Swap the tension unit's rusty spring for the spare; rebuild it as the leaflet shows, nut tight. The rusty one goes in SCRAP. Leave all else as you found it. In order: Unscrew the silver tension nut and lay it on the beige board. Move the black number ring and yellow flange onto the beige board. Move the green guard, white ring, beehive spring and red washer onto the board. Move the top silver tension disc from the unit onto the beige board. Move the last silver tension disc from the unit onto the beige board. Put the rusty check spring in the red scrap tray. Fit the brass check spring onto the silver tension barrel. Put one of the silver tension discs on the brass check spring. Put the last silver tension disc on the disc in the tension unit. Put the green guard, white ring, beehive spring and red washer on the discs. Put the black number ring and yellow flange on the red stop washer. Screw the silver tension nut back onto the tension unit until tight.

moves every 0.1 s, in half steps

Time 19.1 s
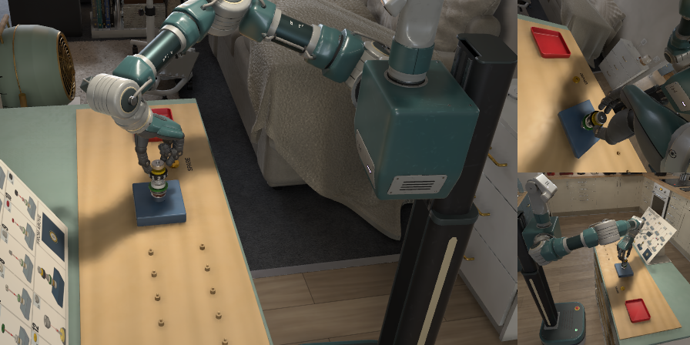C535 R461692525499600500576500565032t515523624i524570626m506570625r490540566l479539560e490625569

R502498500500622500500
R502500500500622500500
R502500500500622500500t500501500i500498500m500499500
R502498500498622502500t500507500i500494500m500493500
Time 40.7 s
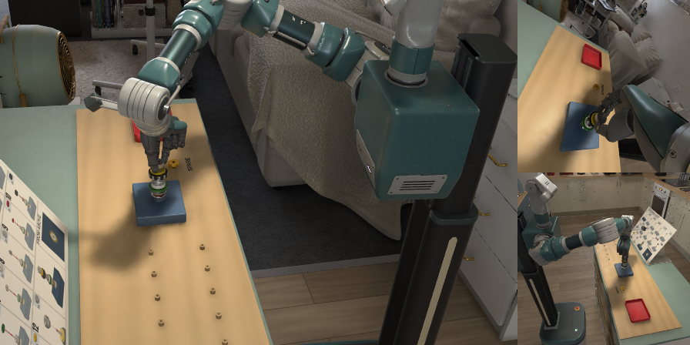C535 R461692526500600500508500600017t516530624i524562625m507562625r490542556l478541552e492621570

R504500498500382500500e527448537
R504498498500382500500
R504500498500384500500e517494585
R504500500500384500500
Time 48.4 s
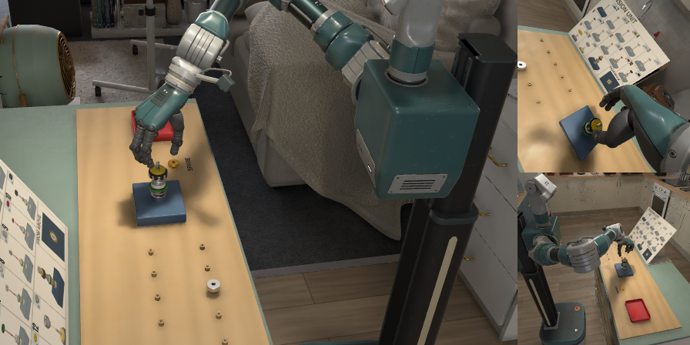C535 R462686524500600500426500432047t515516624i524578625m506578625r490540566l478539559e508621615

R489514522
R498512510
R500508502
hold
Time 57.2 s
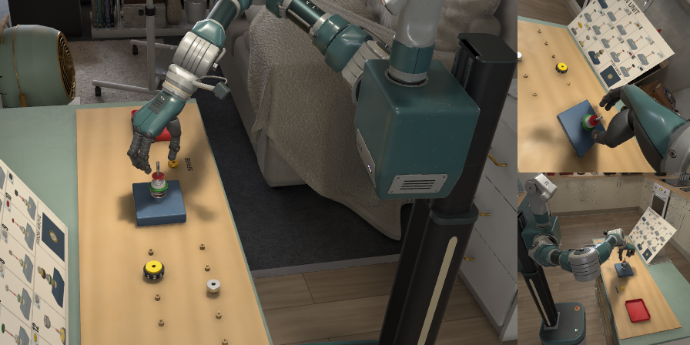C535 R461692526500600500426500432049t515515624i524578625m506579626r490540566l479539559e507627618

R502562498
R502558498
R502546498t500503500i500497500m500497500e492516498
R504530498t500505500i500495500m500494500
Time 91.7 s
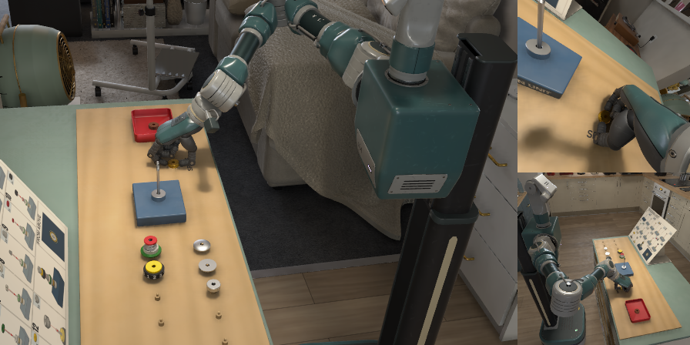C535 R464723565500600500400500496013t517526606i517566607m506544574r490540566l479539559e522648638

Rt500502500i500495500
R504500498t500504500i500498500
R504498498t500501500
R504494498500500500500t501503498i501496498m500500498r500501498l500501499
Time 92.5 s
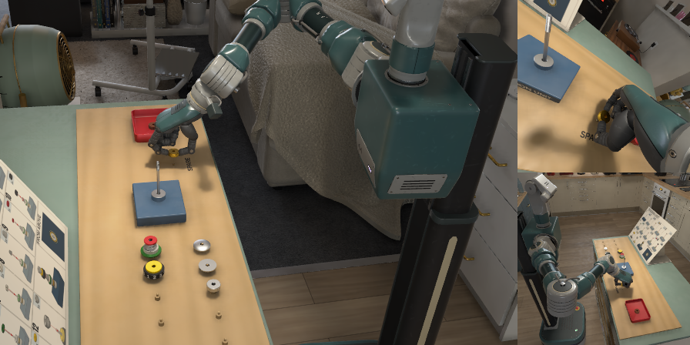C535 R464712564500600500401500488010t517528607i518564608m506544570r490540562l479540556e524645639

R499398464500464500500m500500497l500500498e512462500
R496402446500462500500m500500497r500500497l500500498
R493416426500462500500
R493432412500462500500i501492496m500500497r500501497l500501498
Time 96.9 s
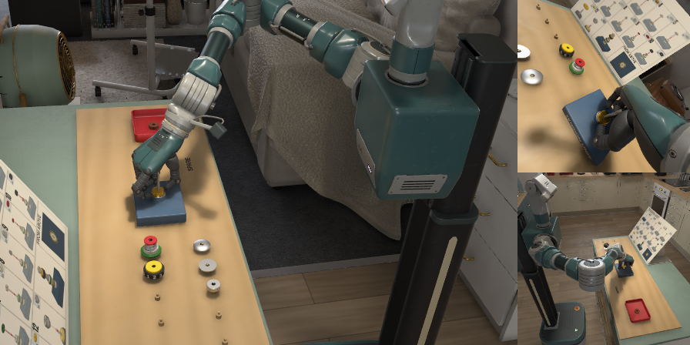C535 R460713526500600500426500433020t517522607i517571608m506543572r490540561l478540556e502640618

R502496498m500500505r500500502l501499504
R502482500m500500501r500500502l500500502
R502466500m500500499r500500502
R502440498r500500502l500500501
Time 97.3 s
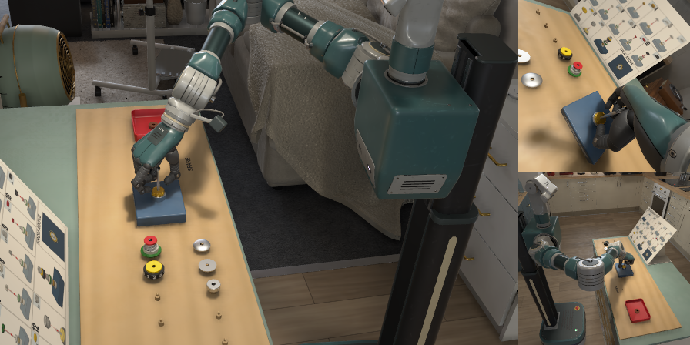C535 R460708526500600500426500433020t517522607i517571608m506543574r490540564l478539559e503639618

R502422496t500498499i500502499r500500502e514460503
R504416496t499495499i499505499r500500502e516458503
R506424494t499496500e514464503
R519446477i500503500
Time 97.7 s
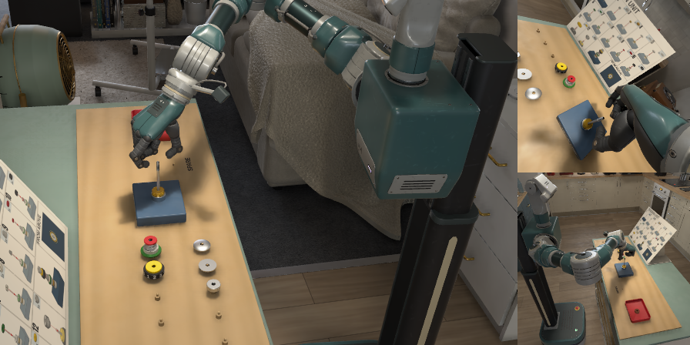C535 R461691525500600499426499433026t516519606i516576607m506543574r490540566l478539560e506631619

R536470457
R552494436
R563512426
R567528422
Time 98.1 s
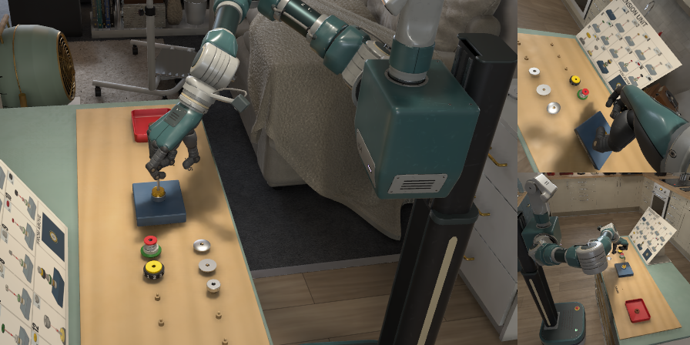C535 R472691511500600500426500433026t516518607i517576607m506543574r490540566l478539560e502626611

R563538424e463496429
R557548432
R548556444
R538558459
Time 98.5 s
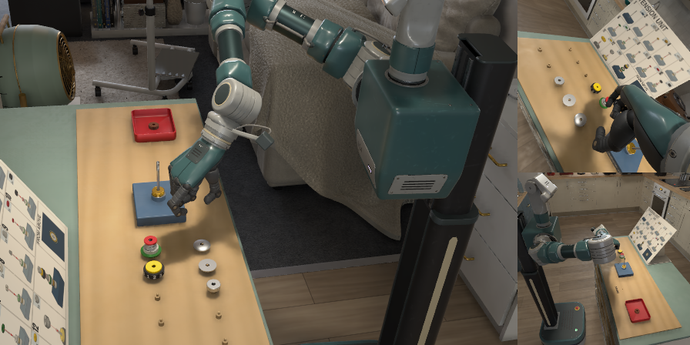C535 R483702498500600500426500433026t516518607i517576607m506543574r490540566l478539560e494628595

R525552475
R513538486
R506526494
R504516496
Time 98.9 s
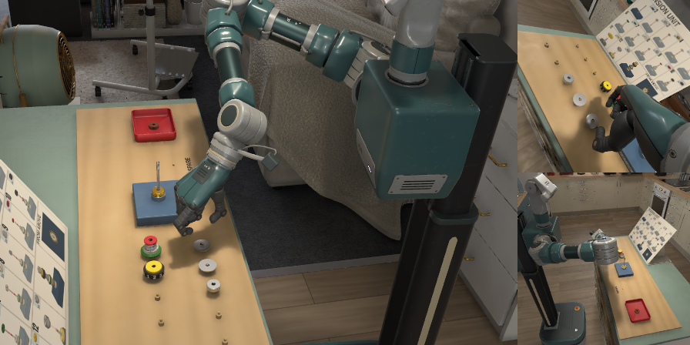C535 R485710496500600500426500433026t516518607i517576607m506543574r490540566l478539560e490633590

R502510498
hold
hold
hold
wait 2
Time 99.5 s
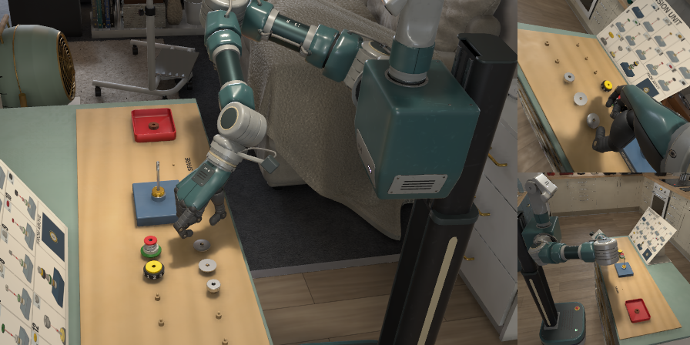C535 R485711496500600500426499433026t516518607i517576607m506543574r490540566l478539560e490634590

R504514498502498498500
R504530496
R502540496500500500500
R502540498t501503500i500497500
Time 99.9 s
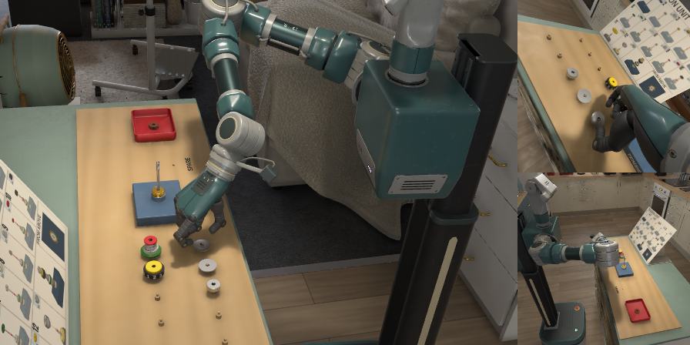C535 R485717495500600500426500432026t516518607i517576607m506543574r490540566l478539560e489638589

R504532498t501505499i500495500
R504520498
R502508498t500503500i500495500
Ri500495500
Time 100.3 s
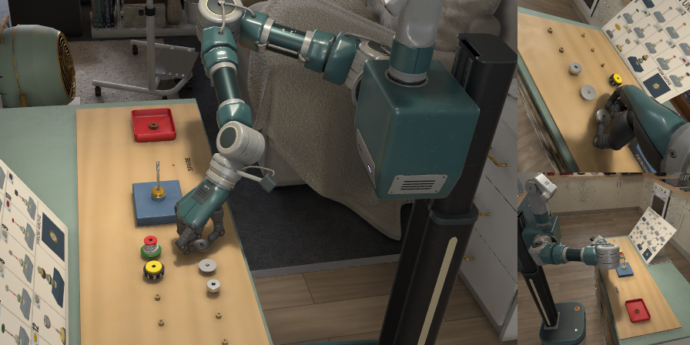C535 R485721495500600500426500432018t517523606i517570607m506543574r490540566l478539560e488642588

hold
Rt500496500i501495500
Ri501495500
Rt500502499i500499499
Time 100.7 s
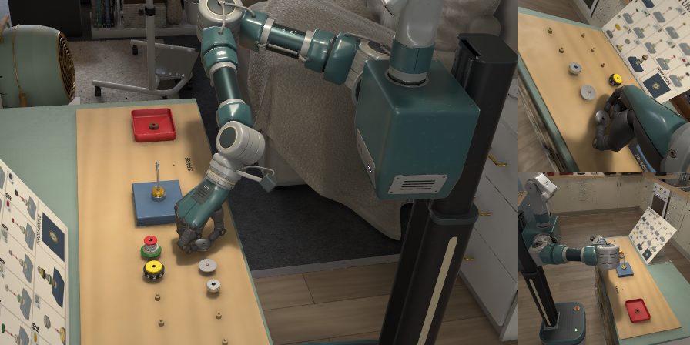C535 R485721495500600500426500432019t516520606i518565608m506543574r490540566l478539560e488642588

R502498498t500506499i500498499m500500498r500500498l500500498
R502492500t500507499m500500497r500500497l501500497
R502480500t501506499i501494498m500500497e504480504
R502464500t501506498i502492497m500500497r500500497l501501497e508466504
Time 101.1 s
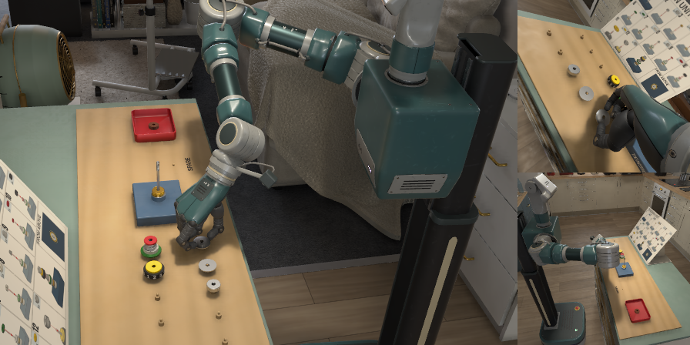C535 R485718496500600500426500432016t517524607i517567608m506543571r490540563l479539557e488640588

R498436504i502491496m500500497r500500497
R490412512t500507497m500500497l500500498
R477404527i501491496m500500497r500500497l500500498
R466408541
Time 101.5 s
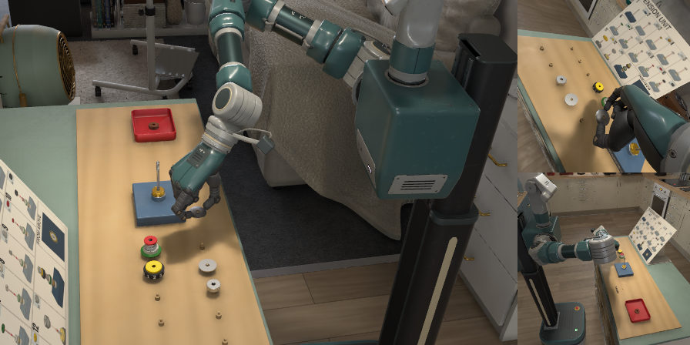C535 R481700500500600500426500432016t517524607i518567608m506544567r490540560l479540554e493629594

R454420554m500500497r500501497l500501498
R446436564
R439456572m500500497l500501498
R439474574
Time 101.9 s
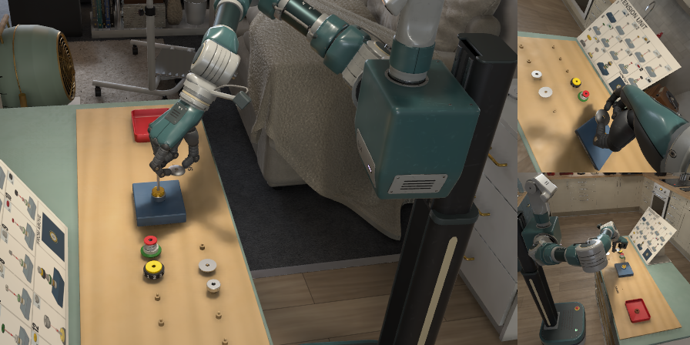C535 R469688514500600500426500432016t517524607i517567608m506544564r490541558l478541552e502625610

R445492566502500500500m500501498r500501499e528514551
R456506554
R473514533
R487518520r499501499l500501499
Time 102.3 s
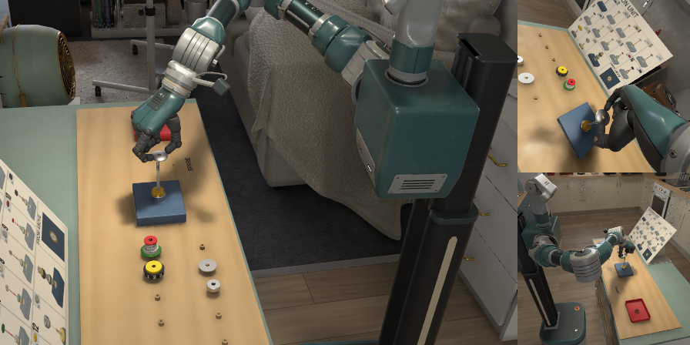C535 R461689525501600500427501432017t517524607i517567608m506545563r490542557l478541551e506628618

R494514508
R500508502
R502504498
hold
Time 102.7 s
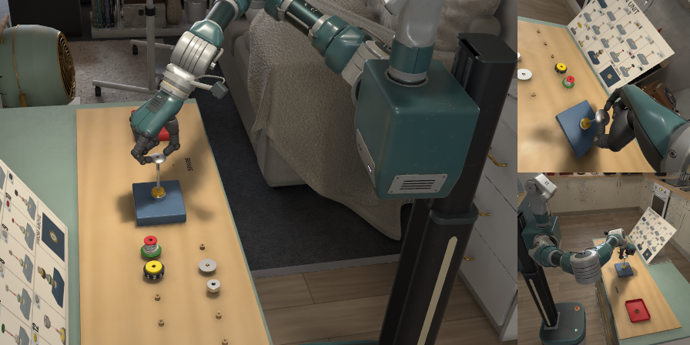C535 R460691526501600500426501432017t517524607i517567608m506545563r490542556l478542551e506630619

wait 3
R502500496
R502502496
R502506498
R502508498
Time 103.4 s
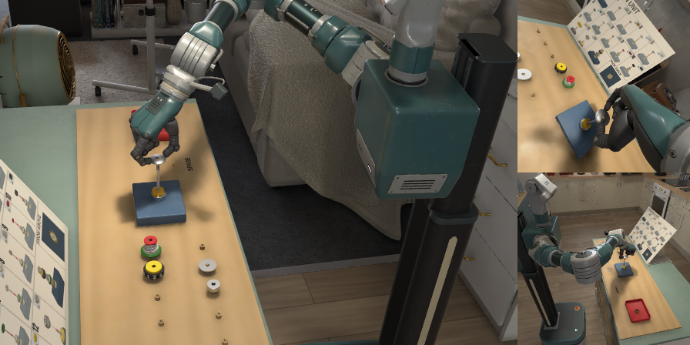C535 R460692525500600500426501432017t517524607i517567608m506545563r490542556l478542551e506630619

R502510498
R502510498
hold
R502506498
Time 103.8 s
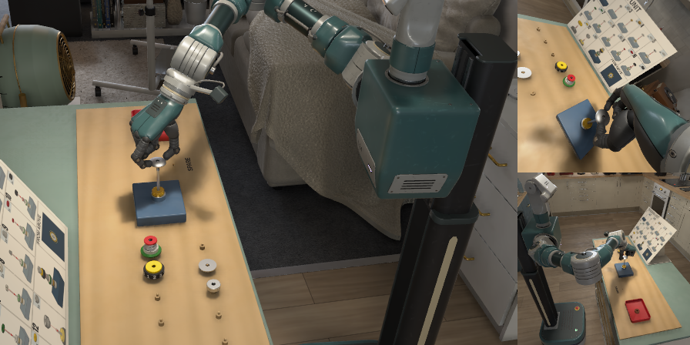C535 R460694526500600500426501432017t517524607i517567608m506545563r490542556l478542551e506631619

hold
Rt499508496i501492497r500501500
R502502498
R502514498
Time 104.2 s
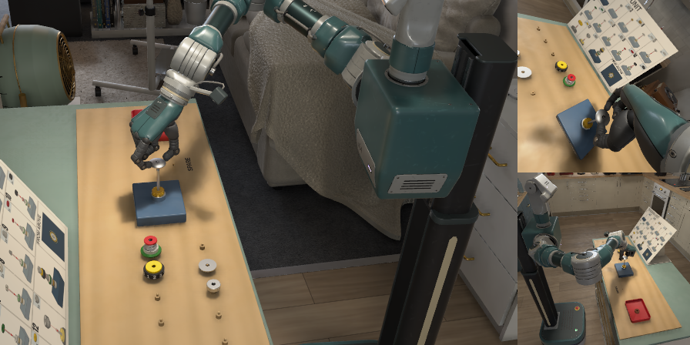C535 R460694526500600500426501432017t517524607i517567608m506545563r490543556l478542551e505631619

R502530498
R502546498
R502554498e492520500
R502552498e492520498
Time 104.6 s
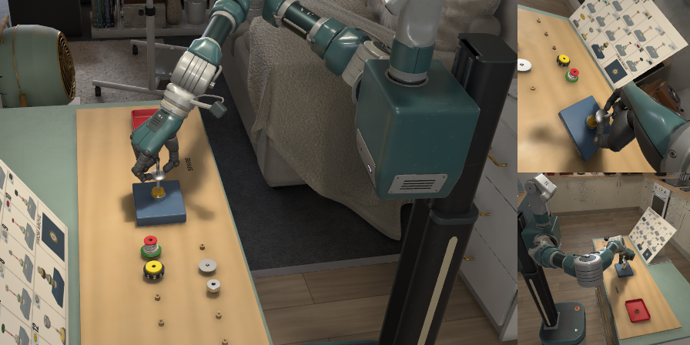C535 R460703526501600500426501432017t516524607i517567608m506545563r490543556l478542551e504635618

R502544498t499505497i501493497e492520498
R502532498t500502499i501498499e494516500
R502520498t500499500i500501500
Rt500498500
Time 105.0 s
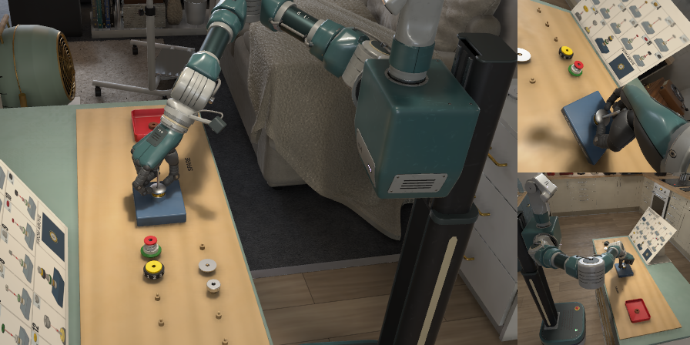C535 R460710526500600501426501432017t516524607i518567608m506545563r490543556l478542551e502638617

Rt499497500i499503500
Rt499497500i499503500
Rt499495500i499507500m500500502r500499501l500499501
Rt500497499m500499506r500500503l501497503
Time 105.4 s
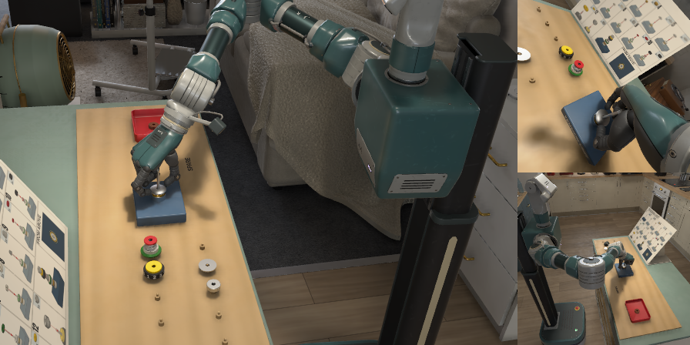C535 R460711526500600500426501432023t515520607i517571608m506545563r490543556l478542551e502638617

Ri500504499m500498507r500499504l501497506
Rm500499507r500497504l501499504
Rm500500505r500498506l500500502
R502494498m500501504l500500502
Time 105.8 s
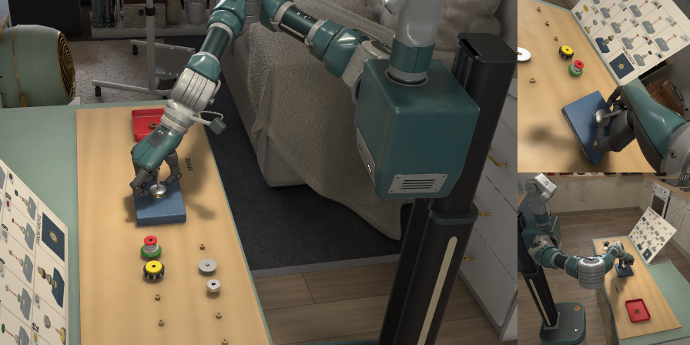C535 R460711526500600500426501432026t516518606i517575607m506543572r490540562l478540556e502638617

R502480498
R502460498r500500502
R502434498l501500502
R504416496r500500501
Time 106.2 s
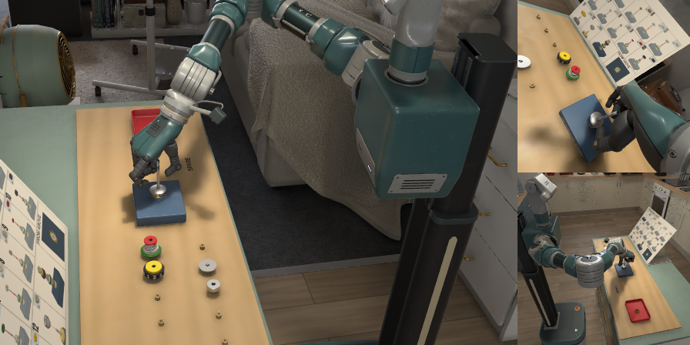C535 R460702526500600500426500432026t516518606i517575607m506544574r490540565l478539558e504634618

R508420488
R517438475l500500501e504466488
R534466449500500500500e489468468
R551488424e476470447
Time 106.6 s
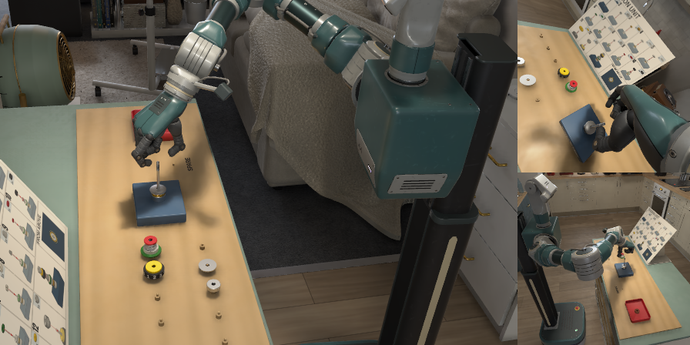C535 R463689520500600500426500432026t516518606i517575607m506544574r490540566l479539559e504627615

R559504410
R562514406
R562524406
R562532408
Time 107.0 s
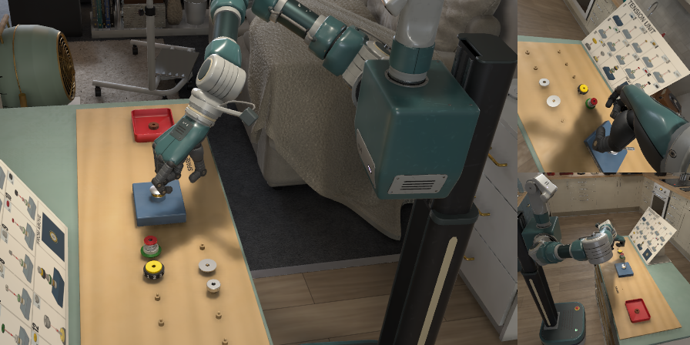C535 R476692501500600500426500432026t516518606i517575607m506544574r490540566l478539559e497623598

R559542412
R555550420e470516405
R544554438e477522421
R532554455
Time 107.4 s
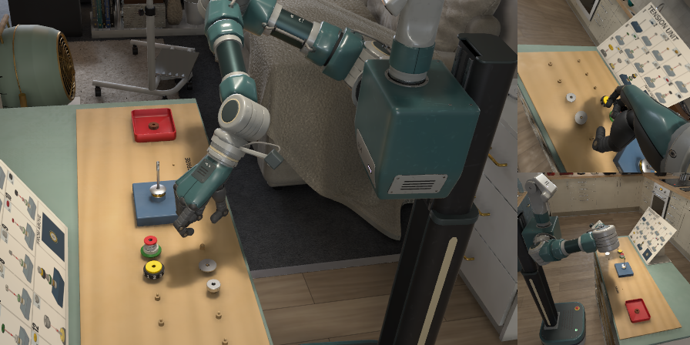C535 R487702484500600501426501432026t516518606i517575607m506544574r490540566l478539559e490626578

R519544475
R508532488
R504520494
R502510496
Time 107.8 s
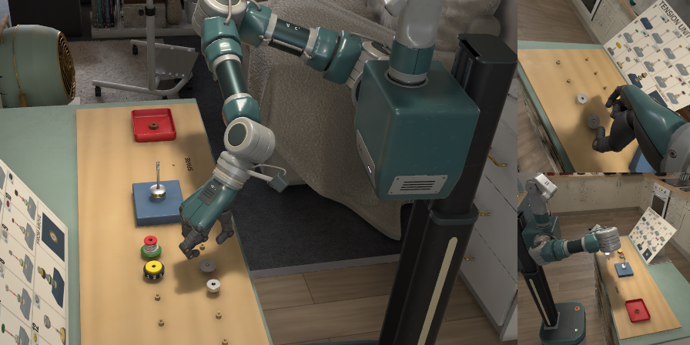C535 R489710481500600500426500432026t516518606i517575607m506544574r490540566l478539559e488631573

R502504498
hold
hold
hold
hold
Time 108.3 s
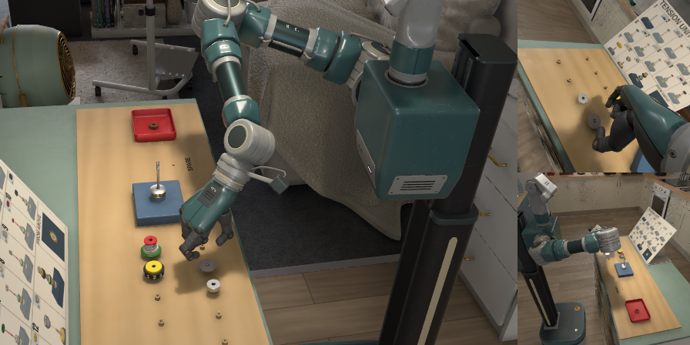C535 R489710481500600500426500432026t516518606i517575607m506544574r490540566l478539559e488632573

R502514500
R500530502
R500540500
R502542500t501502500i500497500
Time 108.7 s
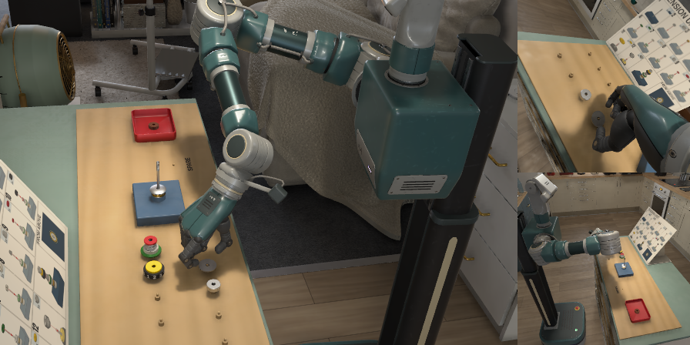C535 R488717481500600500426500432026t516518606i517575607m506544574r490540566l478539559e487635572

R502532498t501505500i500495500
R502520498
Ri500495500
Ri500495500
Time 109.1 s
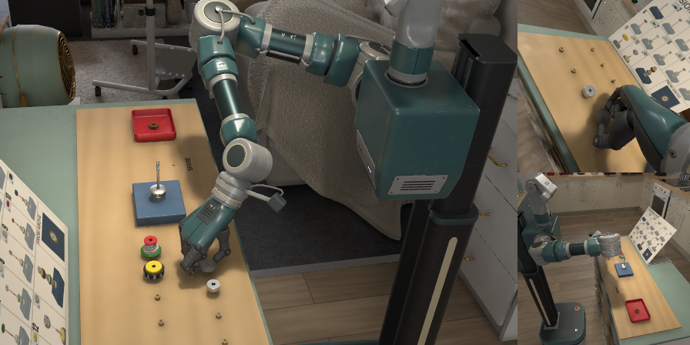C535 R488720481500600500426500432018t517523606i517569607m506544574r490540566l478539559e486639571

hold
Rt500499500i500499500
Rt500502499i500498499m500500499r500500499l501500499
R502498498t500503499m500500497r500500497l501500498
R502492498t501505499i501496499l501500497
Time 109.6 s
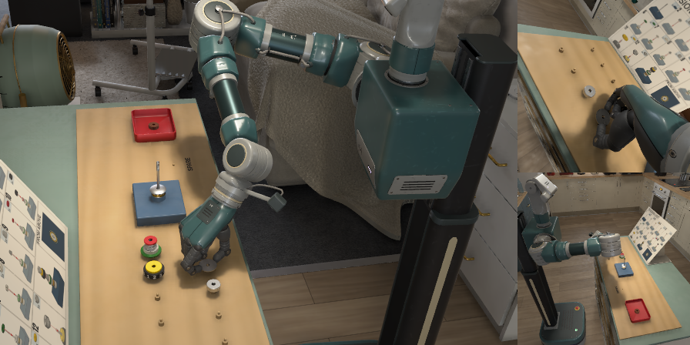C535 R488720481500600500426500432017t517523606i517568607m506544573r490540565l479539558e486639571

R502480500m500500497r500500497
R500464500t500504499i501494498m500500497r500500497l500500498
R496438508t500505499i501493498m500500497l500501498
R491416518t500506498i501492497m500500497r500500497l500501498
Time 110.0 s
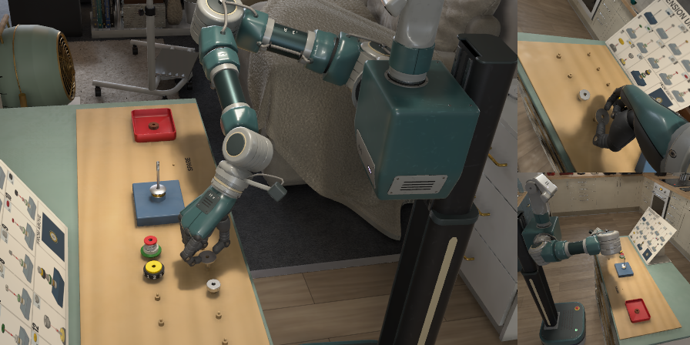C535 R488713482500600500426500432016t517524607i517568608m506544569r490540561l479539555e487633574

R481408535e528434555
R468412551t500507497i501491496m500500497r500501497l500501498e531444575
R457426566i501492497m500500497l500501498e535462589
R451440576t500504498i501495498m500500497r500501498l500501498e535484593
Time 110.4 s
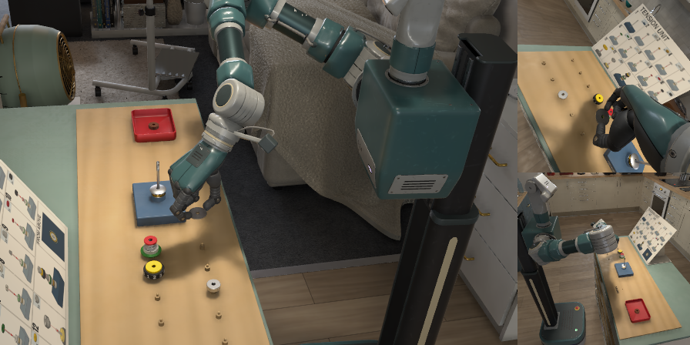C535 R481694492500600500426500432016t517524607i517567608m507544565r490541558l478541553e494622589

R449454582t500503498m500501499r500501499e537498593
R447466584e537508589
R445480586m500500501r500501501l501500501e535516583
R447492584e533522575
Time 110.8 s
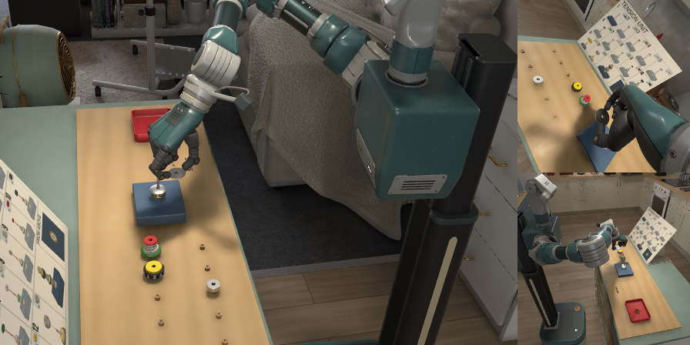C535 R470687511500600500426500432017t517524607i517568608m506545564r490541558l478541552e502623608

R453502574
R464510559m500500501
R477516537t499503499
R487516522
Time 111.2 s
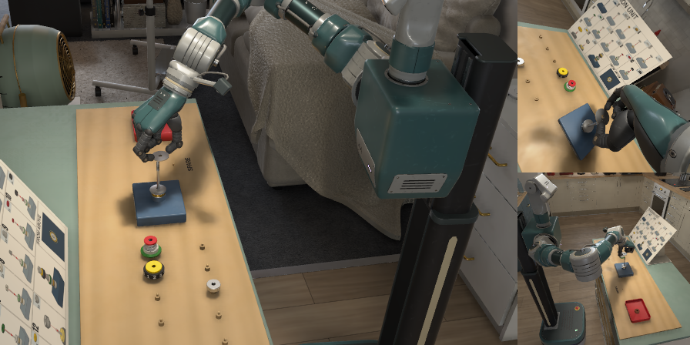C535 R461689524500600500426500432016t517524607i517568608m506544566r490542559l479541553e506628618

R496512510
R500508502
hold
hold
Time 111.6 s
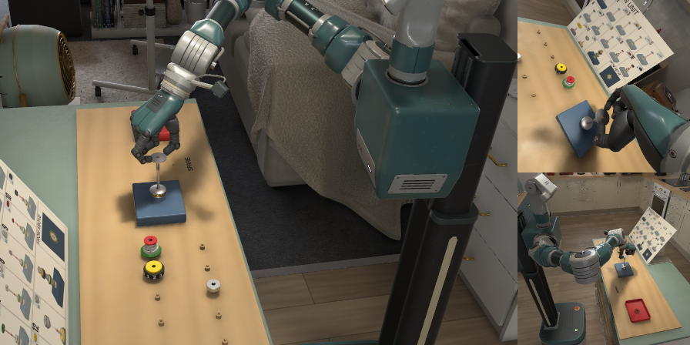C535 R460691526500600500426500432016t517524607i517568608m506544566r490542559l479541553e506629619

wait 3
R500500498
R500502498500500502500
R500506498
R502510500
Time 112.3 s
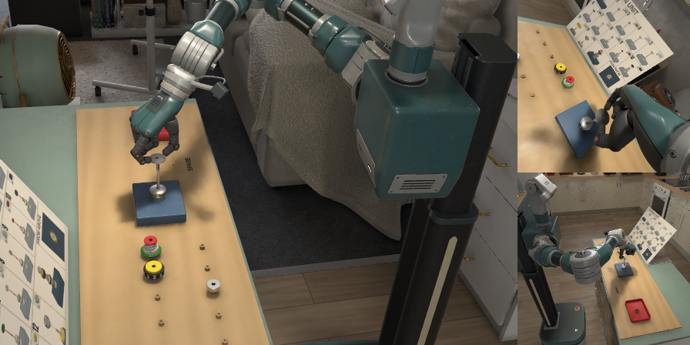C535 R460691526500600500426500432016t517524607i517568608m506544566r490542559l479541553e506630619

R502510498
R502510498
R502506498
hold
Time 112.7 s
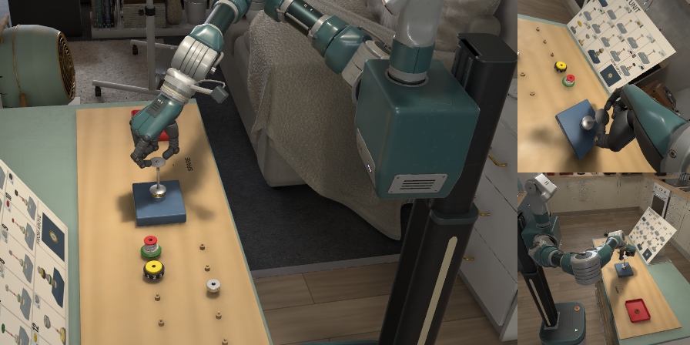C535 R460693526500600500426500432017t517524607i517567608m506544566r490542559l479541553e506631619

hold
R502514498
R502530498
R502544498e492514496
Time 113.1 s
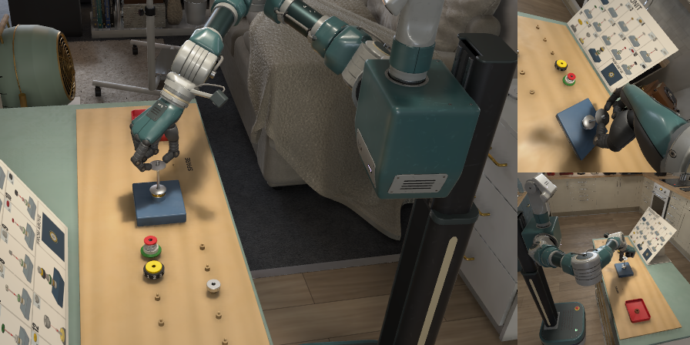C535 R460697526500600500426500432017t517524607i517567608m506544566r490542559l479541553e505632619

R502550498
R504548498
R502542498t500502499i500497499
R502530498t500501500i500499500
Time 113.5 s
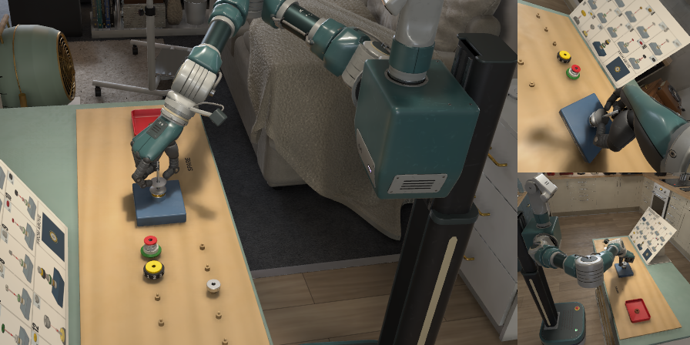C535 R460707526500600500426500432016t516524607i517567608m506544566r490542559l479541553e503636618

R502518498t500499500i500501500
Rt500498500i500502500
Rt500497500i500503500
Rt500497500i500503500
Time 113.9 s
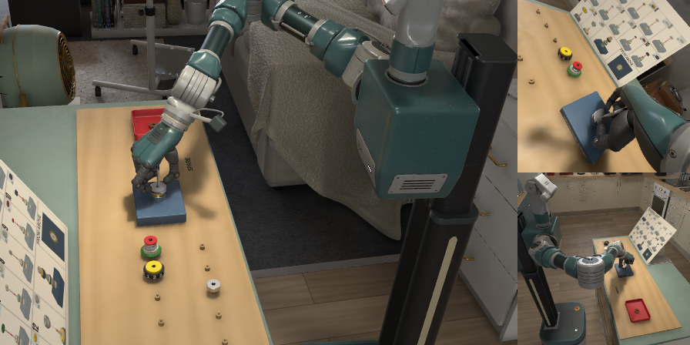C535 R460709526500600500426500432019t516522607i517569608m506544566r490542559l479541553e503637618

Rt499495500i499507500m500499504r500499503l500498502
Rt500497499m500500506r500499505l500499504
Ri499504499m500500506
Rm500500504r500499504l500500503
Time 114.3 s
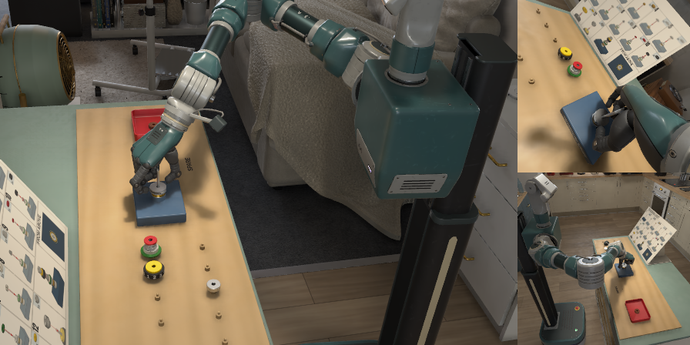C535 R460709526500600500426500432026t516518607i516575608m506544571r490541563l479540556e503637618

R502498498m500500503r500500502
R502494498r500500502l500500502
R502480498l500500501
R504460498
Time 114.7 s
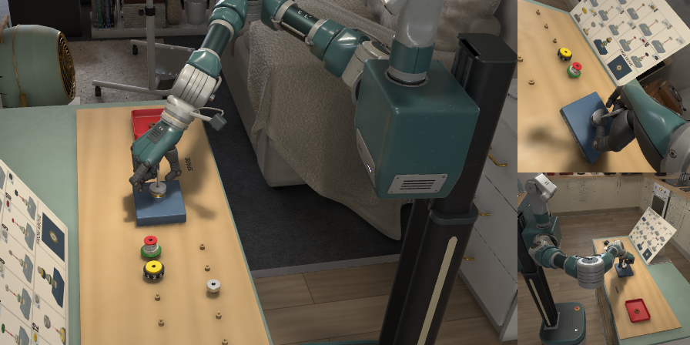C535 R460707526500600500426500432026t516518606i516575607m506544574r490541565l478540559e503636618

R504434498l500499501
R502416498e518460505
R502418498
R502432498
